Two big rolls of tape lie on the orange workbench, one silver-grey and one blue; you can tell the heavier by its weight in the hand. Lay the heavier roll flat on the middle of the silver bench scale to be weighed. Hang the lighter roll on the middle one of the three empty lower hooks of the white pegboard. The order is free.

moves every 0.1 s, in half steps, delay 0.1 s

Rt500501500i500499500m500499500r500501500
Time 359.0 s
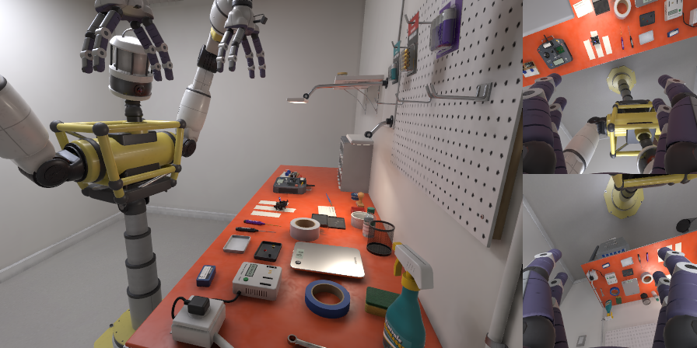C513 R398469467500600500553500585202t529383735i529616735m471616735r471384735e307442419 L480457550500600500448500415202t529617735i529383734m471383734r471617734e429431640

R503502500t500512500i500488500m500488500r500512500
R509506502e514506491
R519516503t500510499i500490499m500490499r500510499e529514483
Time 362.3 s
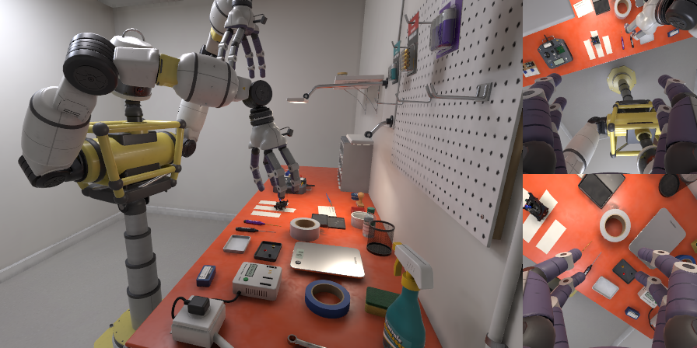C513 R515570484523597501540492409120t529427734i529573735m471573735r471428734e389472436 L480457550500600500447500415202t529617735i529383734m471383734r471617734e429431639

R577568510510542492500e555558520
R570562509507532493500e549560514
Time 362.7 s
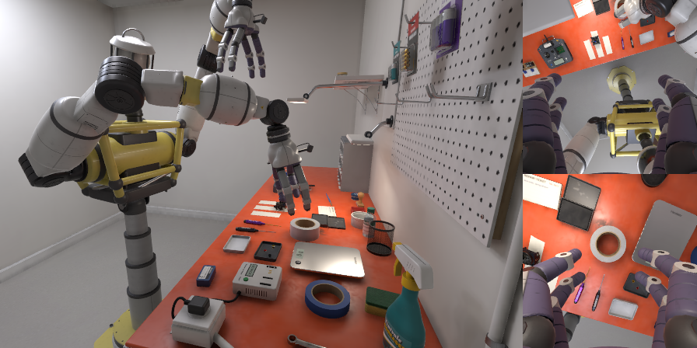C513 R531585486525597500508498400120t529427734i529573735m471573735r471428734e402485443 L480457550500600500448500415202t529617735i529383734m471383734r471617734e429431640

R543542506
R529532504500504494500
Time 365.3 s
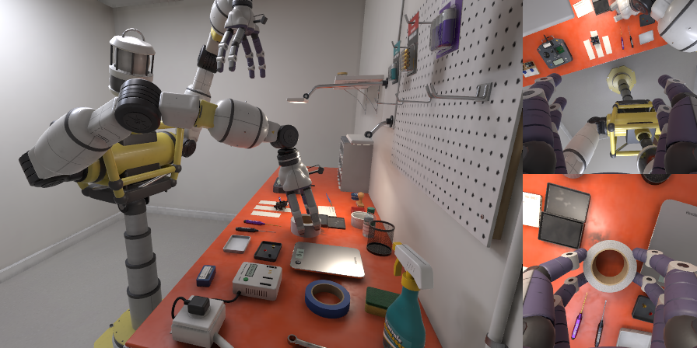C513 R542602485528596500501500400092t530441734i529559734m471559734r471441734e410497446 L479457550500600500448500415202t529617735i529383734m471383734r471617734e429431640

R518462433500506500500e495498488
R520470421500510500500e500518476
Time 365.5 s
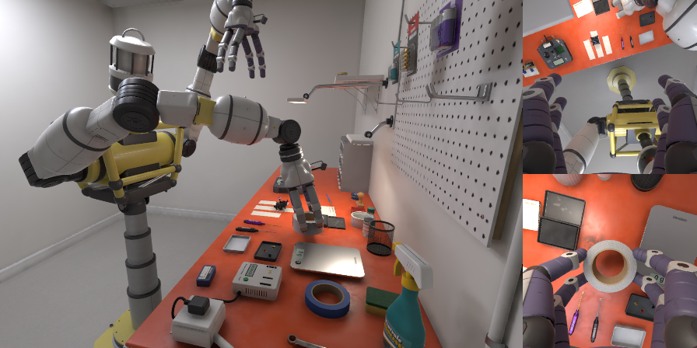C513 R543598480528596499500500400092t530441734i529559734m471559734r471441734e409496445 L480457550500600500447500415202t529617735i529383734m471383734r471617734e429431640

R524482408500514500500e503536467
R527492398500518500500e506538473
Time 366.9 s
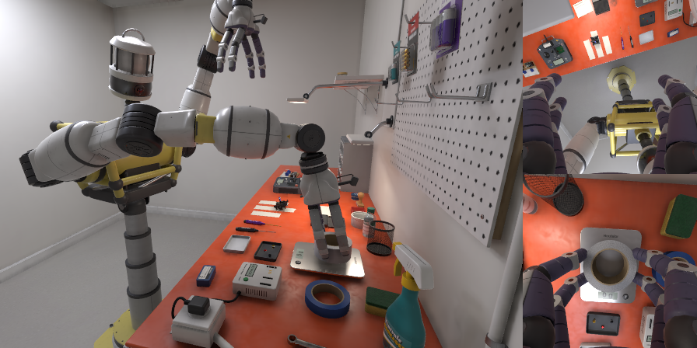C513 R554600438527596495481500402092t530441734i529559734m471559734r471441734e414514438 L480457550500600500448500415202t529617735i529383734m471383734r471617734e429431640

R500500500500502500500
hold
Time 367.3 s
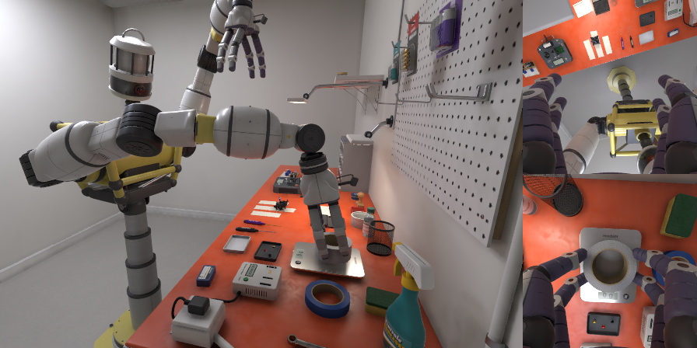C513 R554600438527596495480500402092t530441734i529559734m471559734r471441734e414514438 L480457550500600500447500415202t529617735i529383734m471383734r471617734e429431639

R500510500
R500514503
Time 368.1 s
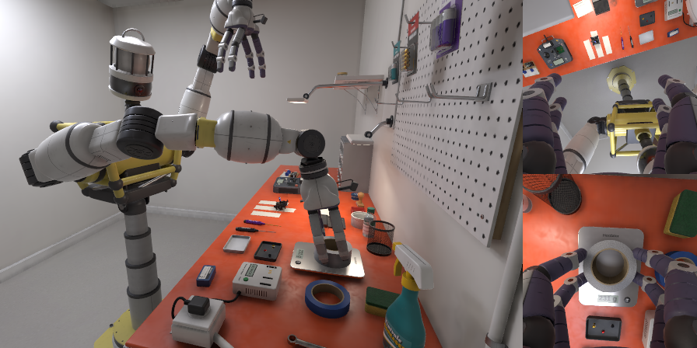C513 R554604438527596495480500402095t530440734i529560734m471561734r471439734e414516437 L479457550500600500447500415202t529617735i529383734m471383734r471617734e429431640

Rt500490500i500510500m500510500r500490500
Rt500477500i500524500m500524500r500477500
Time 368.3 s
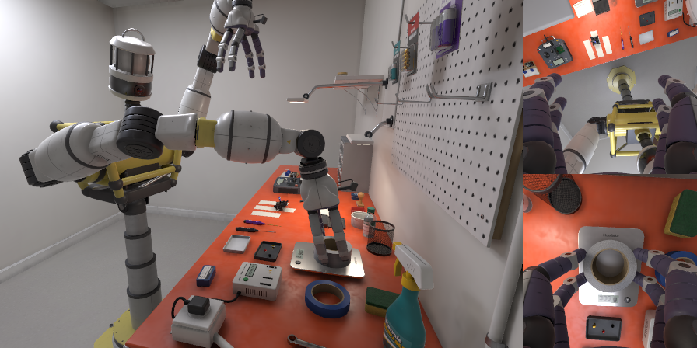C513 R554604438527596495480500402100t530437734i529563734m471563734r471437734e414516437 L480457550500600500447500415202t529617735i529383734m471383734r471617734e429431640

Rt500472500i500530500m500529500r500471500
Rt500481500i500521500m500521500r500479500
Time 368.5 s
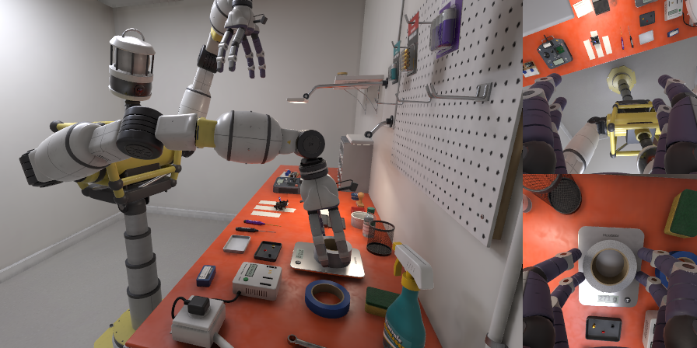C513 R554604438527596495480500402131t530421734i529578735m471578735r471422735e414516437 L480457550500600500447500415202t529617735i529383734m471383734r471617734e429431640

Rt499490500m500509500
Ri500502500r500498500
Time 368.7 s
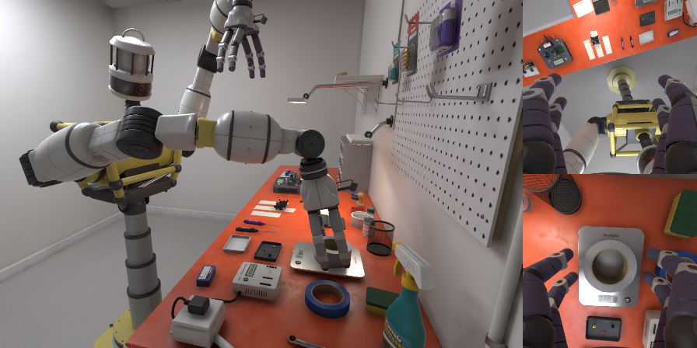C513 R554604438527596495480500402158t530409734i529592735m471592735r471408735e414516437 L480457550500600500447500415202t529617735i529383734m471383734r471617734e429431640

Rt500499500
R500498500t500513500i500492500m500492500r500508500
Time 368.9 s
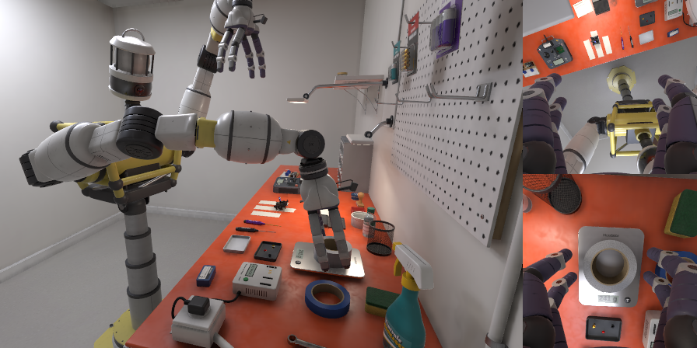C513 R554604438527596495480500402161t529407735i529593735m471593735r471407735e414516437 L480457550500600500447500415202t529617735i529383734m471383734r471617734e429431640

R500492500t500515500i500488500m500489500r500512500
R500482497t500510500i500488500m500489500r500512500
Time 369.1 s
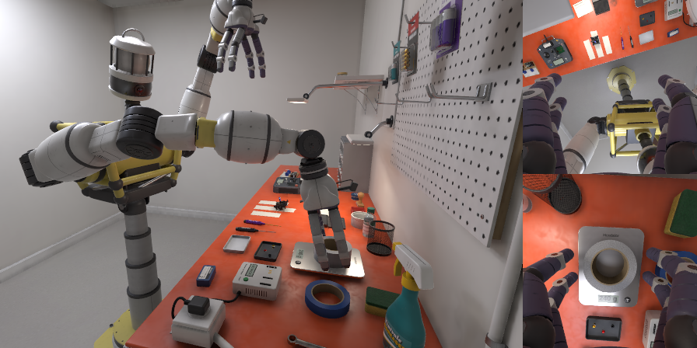C513 R554604438527596495480500402148t529415735i529588735m471588735r471412735e414516437 L480457550500600500447500415202t529617735i529383734m471383734r471617734e429431640

R498466493t500503500i500495500m500495500r500505500
R496454483t500502500i500495500m500495500r500505500
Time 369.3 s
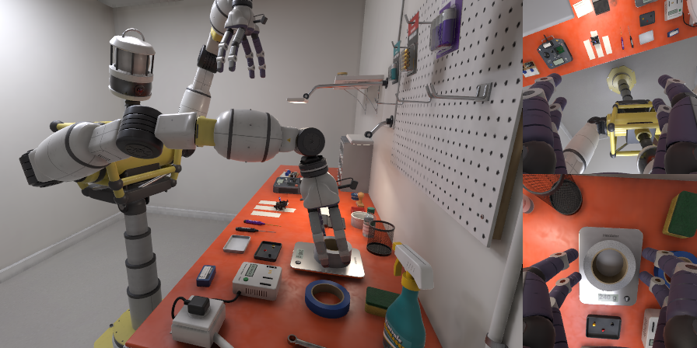C513 R554602438527596495481500402135t529420735i529581735m471582735r471419735e414515437 L480457550500600500448500415202t529617735i529383734m471383734r471617734e429431639

R494446468500502500500t500493500i500498500m500498500r500502500e491478498
R490450448500504500500t500500501i500488500m500488500r500512500e485480489
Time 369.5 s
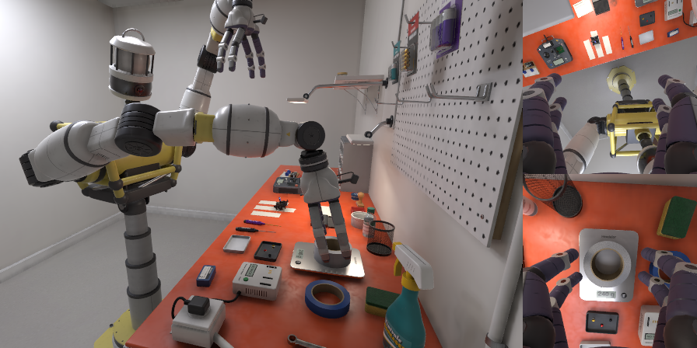C513 R554597436527596495481500402132t529421735i529579735m471580735r471421735e413513437 L480457550500600500448500415202t529617735i529383734m471383734r471617734e429431639

R485460427500508497500t500504500i500498500m500498500r500502500e479480470
R481474410498510496500t500510500i500490500m500491500r500510500e474486457
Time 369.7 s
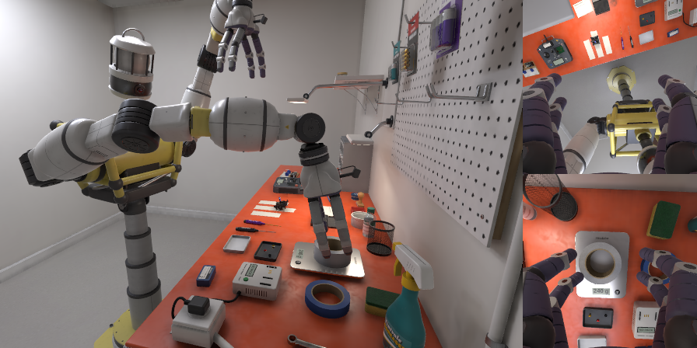C513 R553591430528596494479500402129t529419735i529573735m471574735r471427735e412511436 L480457550500600500448500415202t529617735i529383734m471383734r471617734e429431640

R479486398498512496500t500503499i500504500m500503500r500496500e469498445
R477494391498514496500e470508441
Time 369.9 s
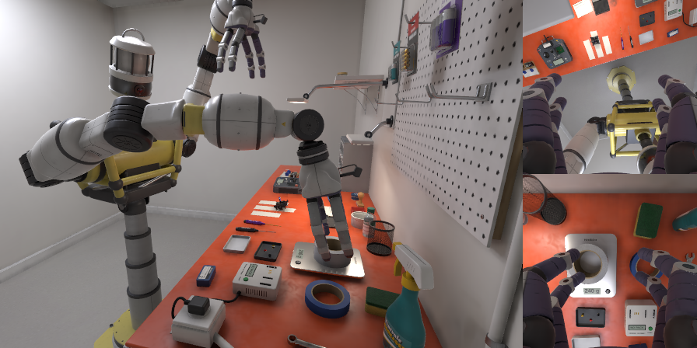C513 R551589420529595492475500403120t529425735i529571735m471572735r471429735e409509432 L480458550500600500448500415202t529617735i529383734m471383734r471617734e429431640

R478508394500514494500t500498500m500505500e472508442
R479516398500514494500
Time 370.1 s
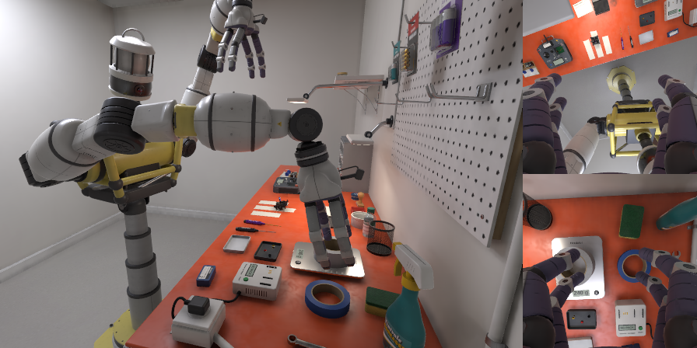C513 R549589409530595490470500405126t529424734i529575735m471575735r471425735e407510426 L479457550500600500448500415202t529617735i529383734m471383734r471617734e429431640

R483526414498510496500
R487536434497508497500
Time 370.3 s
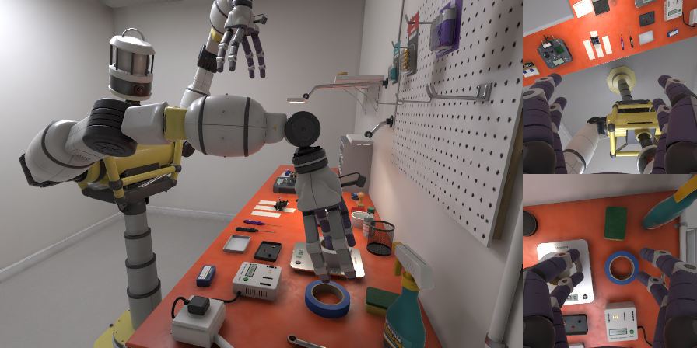C513 R547591398531594489466501406127t529423735i529576735m471576735r471424735e404511420 L479457550500600500448500415202t529617735i529383734m471383734r471617734e429431640

R492546458
R496544475
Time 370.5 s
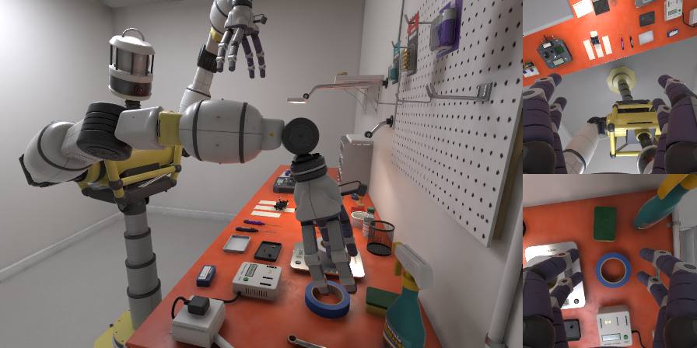C513 R545595392532594488463500407128t529423735i529576735m471576735r471424735e402513417 L479457550500600500448500415202t529617735i529383734m471383734r471617734e429431640

R498532490
R500518497
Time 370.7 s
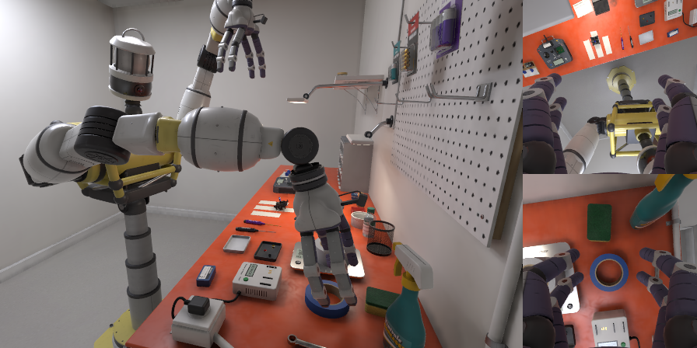C513 R545599390532594488463500407128t529423735i529576735m471576735r471424735e401515415 L480457550500600500448500415202t529617735i529383734m471383734r471617734e429431640

R500510500
hold
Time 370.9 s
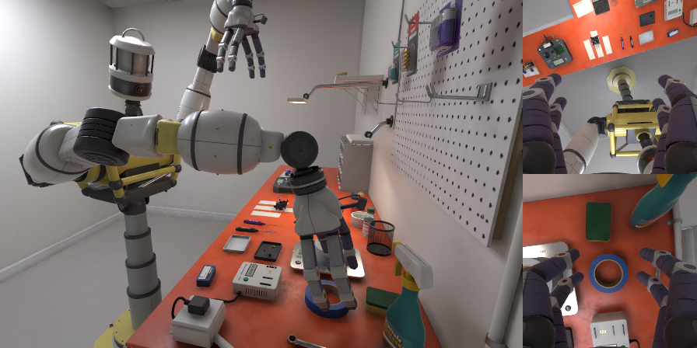C513 R545601390532594487463500407128t529423735i529576735m471576735r471424735e401516414 L479457550500600500447500415202t529617735i529383734m471383734r471617734e429431640

hold
hold
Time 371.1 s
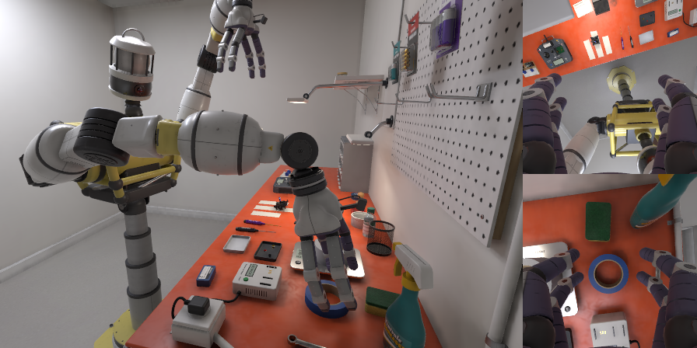C513 R545601390532594487463500407128t529423735i529576735m471576735r471424735e401516414 L480457550500600500447500415202t529617735i529383734m471383734r471617734e429431640

R499504501e499494501
R500510503
R500520503
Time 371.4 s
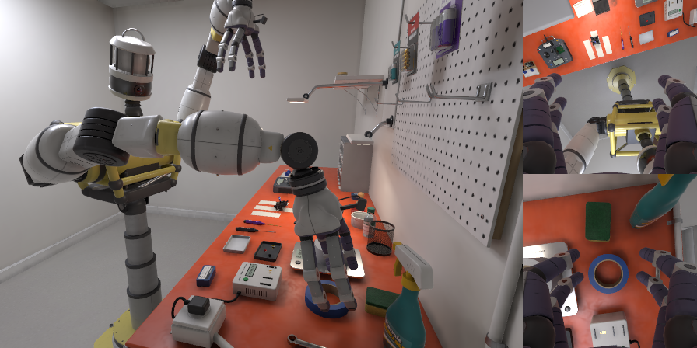C513 R545601390532594487463500407128t529423735i529576735m471576735r471424735e401516414 L480457550500600500447500415202t529617735i529383734m471383734r471617734e429431640

R500530506
R500538503
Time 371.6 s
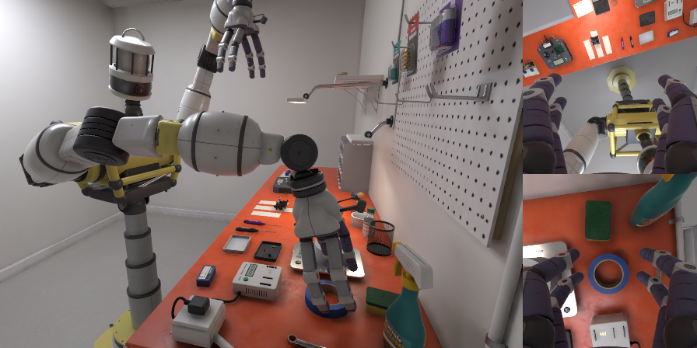C513 R545603390532594487463500407128t529423735i529576735m471576735r471424735e401516414 L479457550500600500448500415202t529617735i529383734m471383734r471617734e429431640

R501536501t500506500i500494500m500494500r500506500
R500524500t500512500i500488500m500488500r500512500
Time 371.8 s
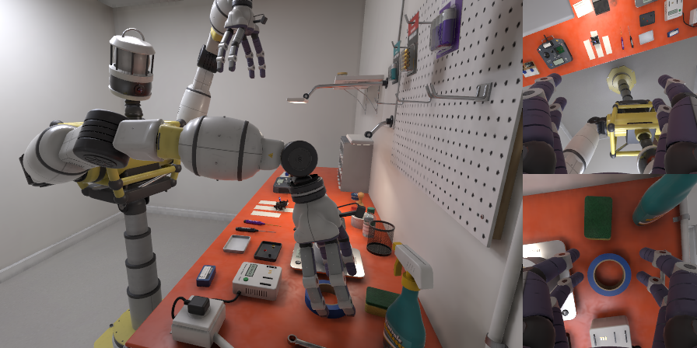C513 R545607391532594487463500407128t529423735i529576735m471576735r471424735e402518414 L480457550500600500448500415202t529617735i529383734m471383734r471617734e429431640

R500514500t500512500i500488500m500488500r500512500
Rt500510500i500490500m500490500r500510500
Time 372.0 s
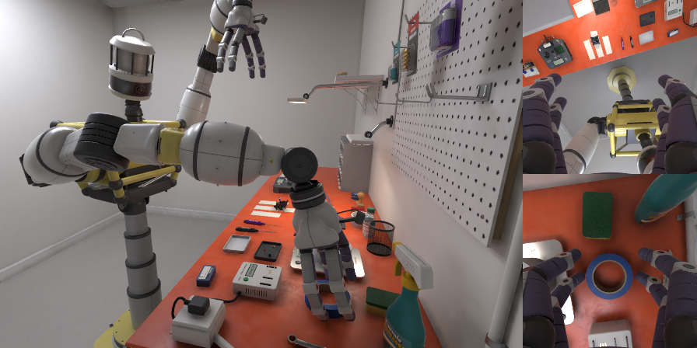C513 R545610391532594487463500407116t529430735i529571735m471571735r471429735e402519413 L480457550500600500448500415202t529617735i529383734m471383734r471617734e429431640

Rt500501500i500496500m500495500r500506500
R500502500t500505499i500488499m500485499r500516499
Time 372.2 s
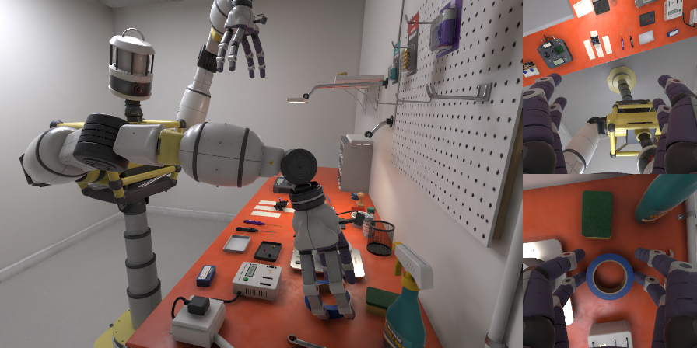C513 R545610391532594487463500407102t529437735i529564735m471567735r471433735e402520413 L479457550500600500447500415202t529617735i529383734m471383734r471617734e429431640

Rt500512498i500478497m500474497r500526497
Rt500513498i500480497m500473496r500527496
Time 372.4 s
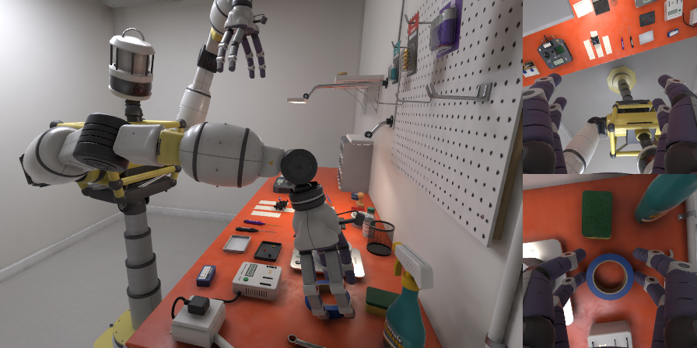C513 R545610391532594487463500407097t529438734i529560734m471566735r471434735e402520413 L480457550500600500447500415202t529617735i529383734m471383734r471617734e429431640

R500500500t500505499i500492498m500478497r500522497
R500494500t500492502i500516503m500494500r500506500
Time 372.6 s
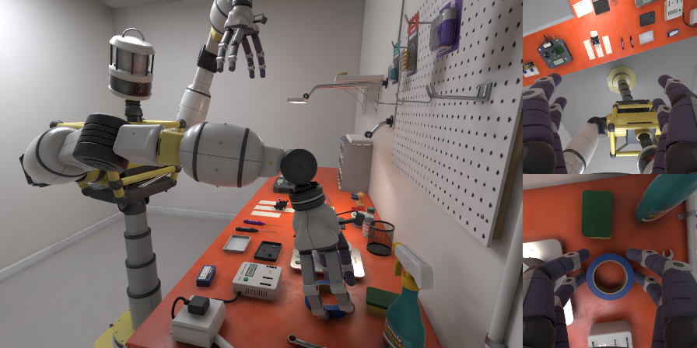C513 R545610391532594487463500407070t529448733i529544732m471565735r471434735e402520413 L479457550500600500447500415202t529617735i529383734m471383734r471617734e429431640

R500484500i500518503m500493500r500507500
R501466501m500492500r500509500e498480509
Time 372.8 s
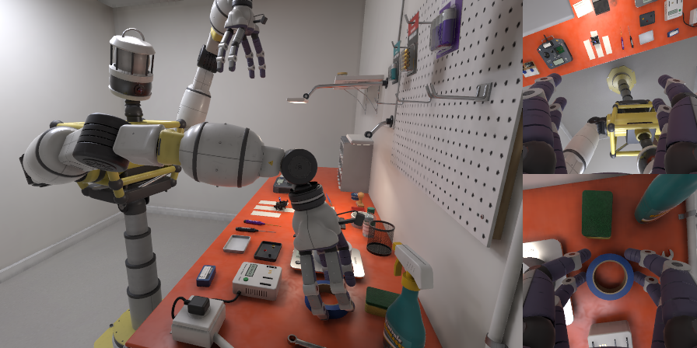C513 R545610391532594487463500407075t529446733i529547733m471566735r471434735e402520413 L480457550500600500448500415202t529617735i529383734m471383734r471617734e429431640

R500450503t500498500m500490499r500510499
R500434506500500497500m500489499r500511499
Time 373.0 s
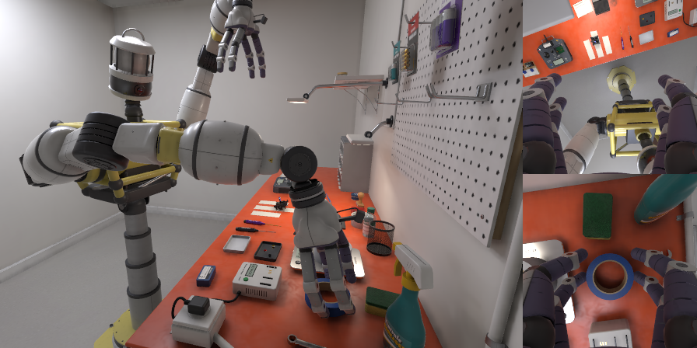C513 R545608391532594487463500407092t529441735i529559735m471566735r471434735e401518414 L480457550500600500448500415202t529617735i529383734m471383734r471617734e429431640

R500426506498500496500m500488499r500513499
R499424510497500489500m500487499r500514499e468444487
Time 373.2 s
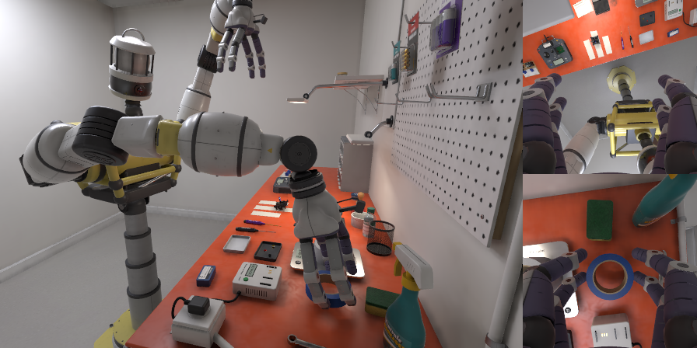C513 R545601391533594487463500407094t529440735i529560735m471566735r471434735e401515414 L480457550500600500448500415202t529617735i529383734m471383734r471617734e429431640

R496426513495498482500m500486499r500515499e446434470
R492428515492498474500m500485499r500516499e425438446
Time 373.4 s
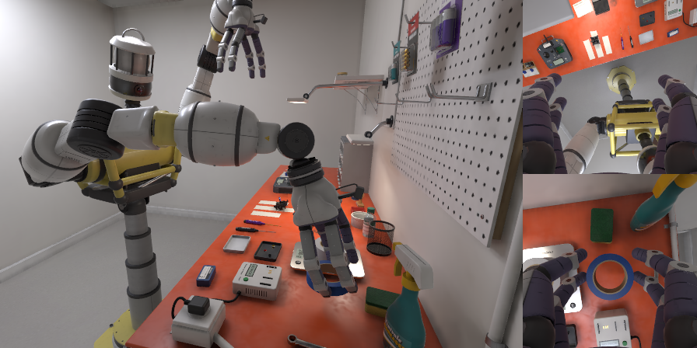C513 R546593392536592486463500407094t529440735i529560735m471566735r471434735e398510413 L480458550500600500447500415202t529617735i529383734m471383734r471617734e429431640

R491428516490498467500m500484499r500517499e413444438
R490430520490498464500m500482498r500518498e412452439
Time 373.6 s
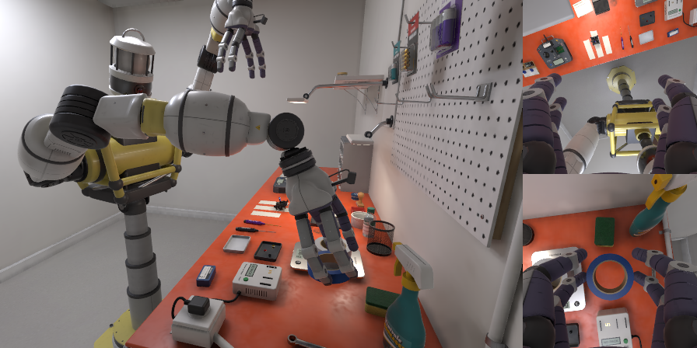C513 R545586393544588483464500407094t529440735i529560735m471566735r471434735e391503409 L480458550500600500448500415202t529617735i529383734m471383734r471617734e429431640

R490434523491496462500m500481498e418464445
R491434525491494462500m500480498r500519498e424476447
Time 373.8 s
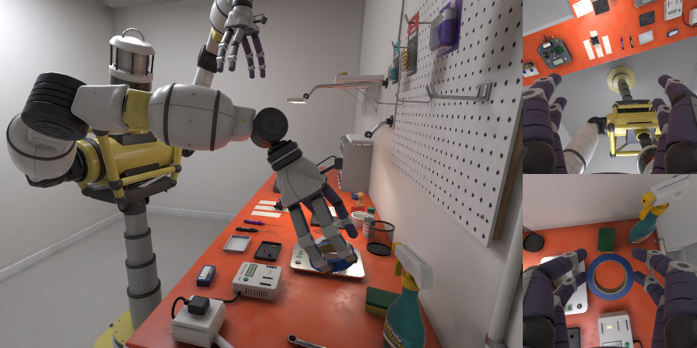C513 R545578395555581479464500407094t529440735i529560735m471566735r471435735e382497403 L479458550500600500447500415202t529617735i529383734m471383734r471617734e429431640

R491438525490494464500m500479498r500520498e432498447
R493438523490496464500m500478498r500521497e442524442
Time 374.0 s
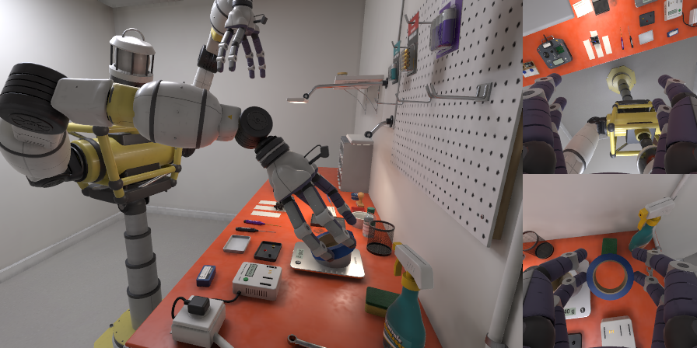C513 R545571397565572476465501406094t529440735i529560735m471566735r471435735e374494398 L480457550500600500448500415202t529617735i529383734m471383734r471617734e429431640

R496442523490496464500m500477498r500522497e453550439
R498444520491496462500m500477497r500523497e460570437
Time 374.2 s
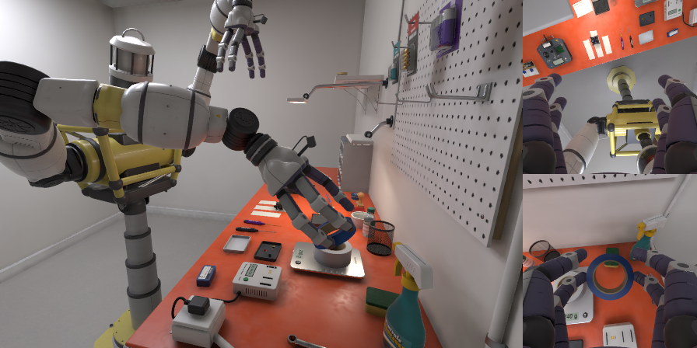C513 R544564400574561474466501406094t529440735i529560735m471566735r471434735e368495393 L479457550500600500448500415202t529617735i529383734m471383734r471617734e429431640

R498446520490496461500m500476497r500524497e469586439
R501446520488496460500m500475497r500525497e476602443
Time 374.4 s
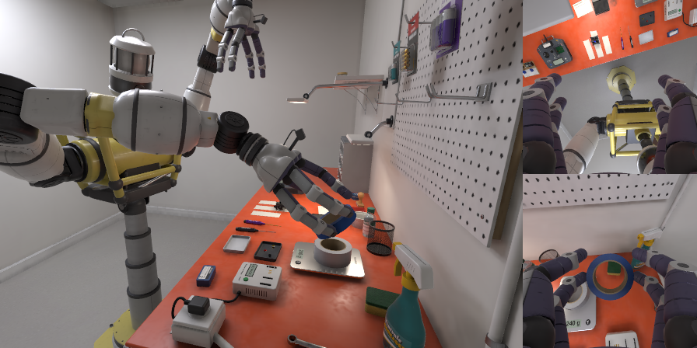C513 R544557402582551472467502406094t529440735i529560735m471566735r471435735e365501387 L480457550500600500448500415202t529617735i529383734m471383734r471617734e429431640

R502446518487496461500m500474497r500526496e485612451
R504452514488496462500m500473496r500527496e494612462
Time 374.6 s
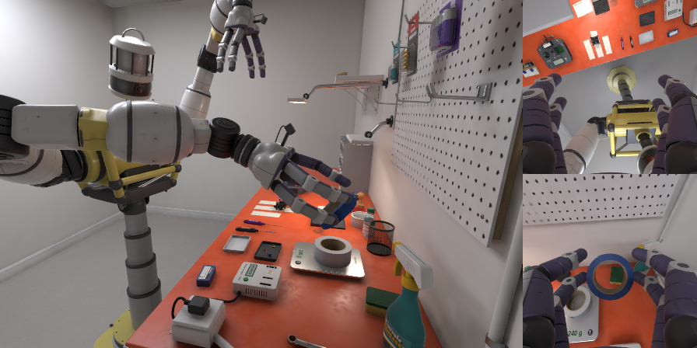C513 R544550405588538472468502405094t529440735i529560735m471565735r471435735e362510381 L479457550500600500448500415202t529617735i529383734m471383734r471617734e429431640

R504454514490496464500m500472496r500528496e497622468
R504458514488496465500m500471496e503630476
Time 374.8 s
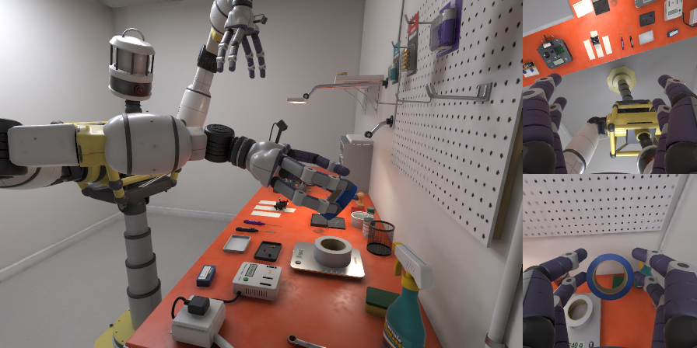C513 R544544406592526471470502405094t529440735i529560735m471566735r471435735e362521378 L480457550500600500447500415202t529617735i529383734m471383734r471617734e429431640

R505458512488498465500m500470496r500529495e511644485
R506458511488498462500m500469496r500530495e514644496 Le500498503
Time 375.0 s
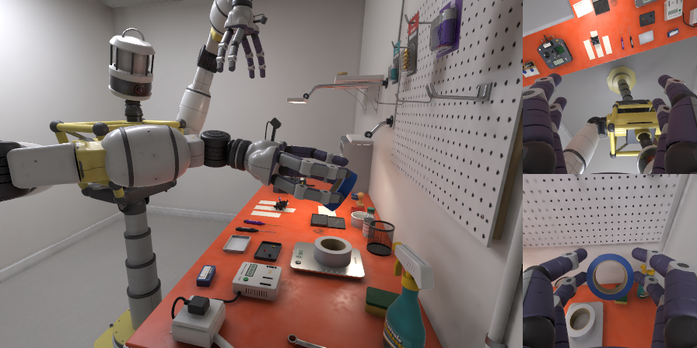C513 R545539409595515472471502404094t529440735i529560735m471565735r471435735e362532375 L479457550500600500447500415202t529617735i529383734m471383734r471617734e429431640

R508460512487498461500m500468495r500531495e514646505
R508460512487498461500m500467495r500532495e521646516 Le500504497
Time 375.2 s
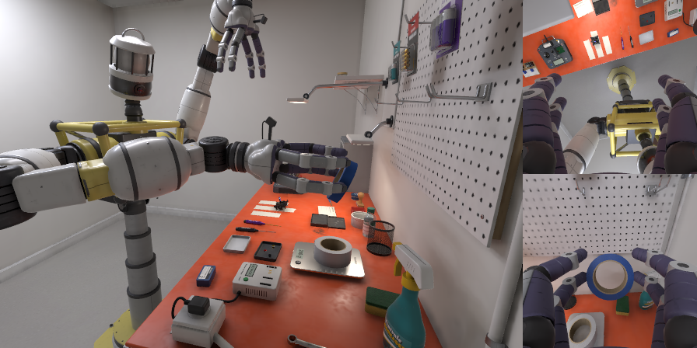C513 R545533410596503473472502404094t529440735i529560735m471565735r471435735e363545375 L480457550500600500448500415202t529617735i529383734m471383734r471617734e429431640

R509458514488500460500m500466495e526650528
R511458512488500462500m500465494r500533494e533646541
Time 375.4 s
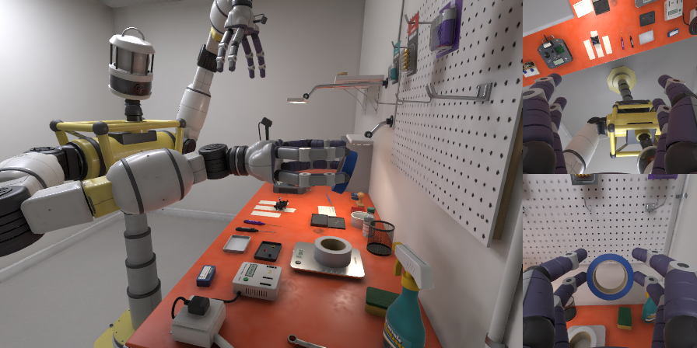C513 R546528412596490474474501403094t529440735i529560735m471565735r471435735e365557376 L479457550500600500447500415202t529617735i529383734m471383734r471617734e429431640

R515452513490500467500r500534494e536628549
R515450511493502475500m500464494r500535494e539604552
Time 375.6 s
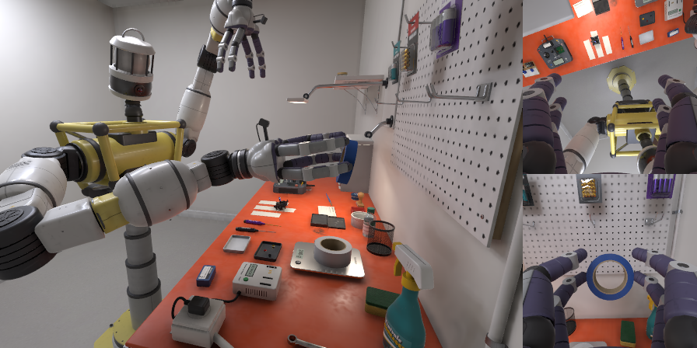C513 R547522414594478475475500403094t529440735i529560735m471565735r471435735e368570379 L480457550500600500447500415202t529617735i529383734m471383734r471617734e429431640

R515454508496502483500m500463494r500536494e538572548
R515464508m500462493r500537493e533552541
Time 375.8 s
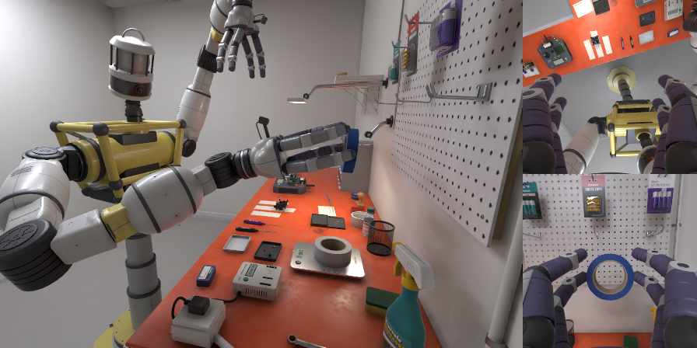C513 R548516415592470476475500403094t529440735i529560735m471565735r471435735e371579383 L480457550500600500447500415202t529617735i529383734m471383734r471617734e429431639

R513472504m500461493e527534533
R507486504498502496500m500460493r500538493e518524522
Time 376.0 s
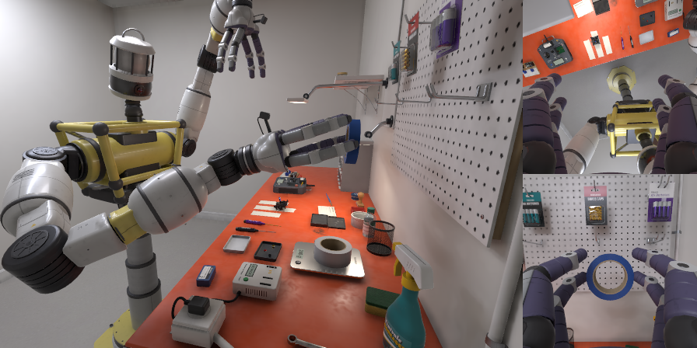C513 R549511416591467476475500403094t529440735i529560735m471565735r471435735e375583387 L480457550500600500447500415202t529617735i529383734m471383734r471617734e429431640

Rr500539493e506518511
Rm500459492r500540492
